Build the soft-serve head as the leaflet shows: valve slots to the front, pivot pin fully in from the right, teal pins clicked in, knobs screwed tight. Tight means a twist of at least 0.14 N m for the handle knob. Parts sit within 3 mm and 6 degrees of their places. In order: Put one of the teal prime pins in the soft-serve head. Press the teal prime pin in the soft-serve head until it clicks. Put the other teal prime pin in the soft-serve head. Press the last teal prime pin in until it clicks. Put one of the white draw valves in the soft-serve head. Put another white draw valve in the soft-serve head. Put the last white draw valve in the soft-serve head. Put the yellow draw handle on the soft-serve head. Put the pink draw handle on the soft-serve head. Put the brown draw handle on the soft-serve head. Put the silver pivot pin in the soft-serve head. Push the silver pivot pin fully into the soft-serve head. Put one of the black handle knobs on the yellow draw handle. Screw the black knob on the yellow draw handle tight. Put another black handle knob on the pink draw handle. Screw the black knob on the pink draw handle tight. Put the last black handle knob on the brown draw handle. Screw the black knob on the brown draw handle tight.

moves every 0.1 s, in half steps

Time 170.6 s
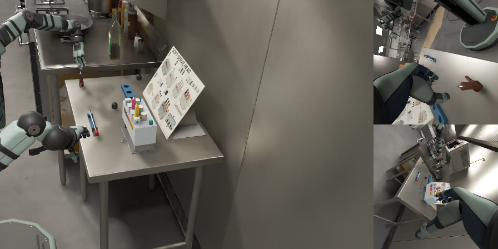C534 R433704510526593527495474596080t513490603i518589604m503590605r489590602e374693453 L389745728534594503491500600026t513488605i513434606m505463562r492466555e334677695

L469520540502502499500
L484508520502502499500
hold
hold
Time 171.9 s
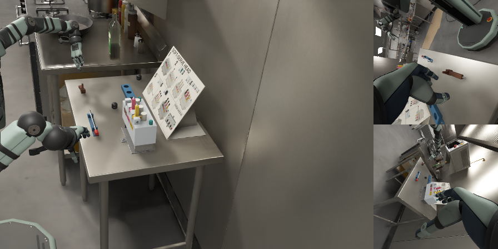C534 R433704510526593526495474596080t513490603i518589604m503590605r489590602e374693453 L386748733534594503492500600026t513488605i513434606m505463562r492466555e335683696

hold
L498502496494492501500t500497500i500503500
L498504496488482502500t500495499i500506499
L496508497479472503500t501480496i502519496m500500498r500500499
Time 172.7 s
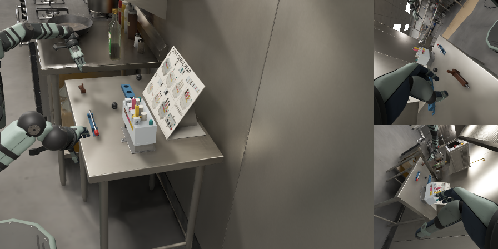C534 R433704510526593526495474596080t513490603i518589604m503590605r489590602e374693453 L385751732532594488455527585019t513483605i513438605m505464562r492466556e331692697

L495514496467456507500
L496512497468456508500e478518501
L496512497467456511500e480514502
L498514496468458513500
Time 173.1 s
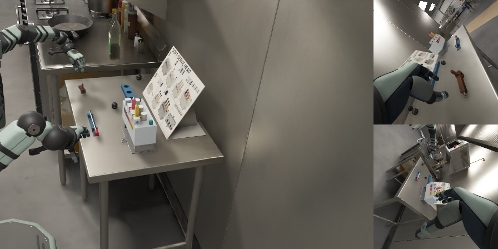C534 R433704510526593526495474596080t513490603i518589604m503590605r489590602e374693453 L385754731532592475429540558020t512483605i513438605m505464562r492466556e326696697

L498514496469458515500
L495514496467458516500
L495514496467458516500
L496514497467460516500
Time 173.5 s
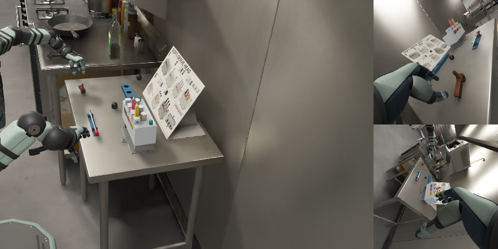C534 R433704510526593526495474596080t513490603i518589604m503590605r489590602e374693453 L384758730531588463411541522020t512483605i513438605m505464562r492466556e319698698

L496512497468460517500
L498512496468460520500
L496512497469462522500
L496514497470462524500
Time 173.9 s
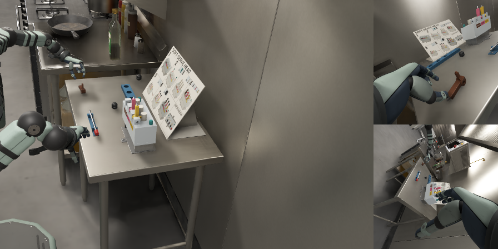C534 R433704510526593526495474596080t513490603i518589604m503590605r489590602e374693453 L384760730530583453405530491020t512483605i513438605m505464562r492466556e311701697

L498514496470462524500
L498512496470464524500
L496512497471468523500
L497508499480476518500
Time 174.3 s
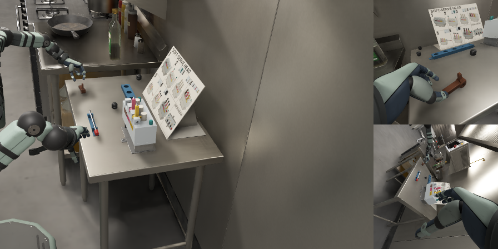C534 R433704510526593526495474596080t513490603i518589604m503590605r489590602e374693453 L384763729530576442409506460020t512483605i513438605m505464562r492466556e307701697

L497506499486482512500
hold
hold
L499498498500500500500
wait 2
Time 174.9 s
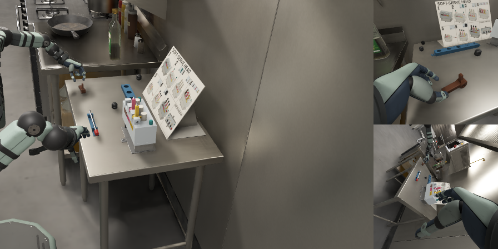C534 R433704510526593526495474596080t513490603i518589604m503590605r489590602e374693453 L384764729531574441411500454020t512483605i513438605m505464562r492466556e306701697

hold
hold
L501510490
L506520481
L508526477
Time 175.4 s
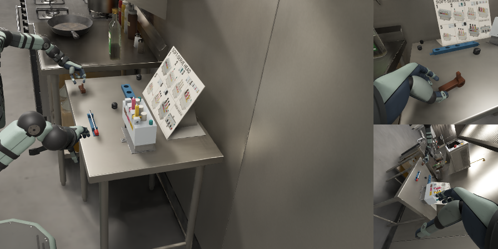C534 R433704510526593526495474596080t513490603i518589604m503590605r489590602e374693453 L385767727531574441411500454020t512483605i513438605m505464562r492466556e306702696

L509526479e501520497
L509524479
L506520483
L503508489
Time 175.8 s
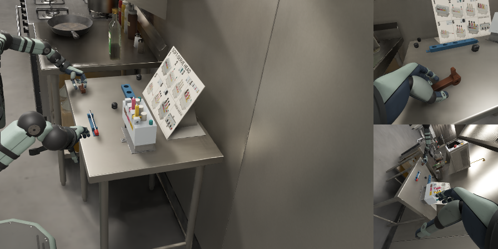C534 R433704510526593526495474596080t513490603i518589604m503590605r489590602e374693453 L387772723531574441411500454020t512483605i513438605m505464562r492466556e306705696

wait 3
L499500498
hold
L499500498
L500500500500502500500
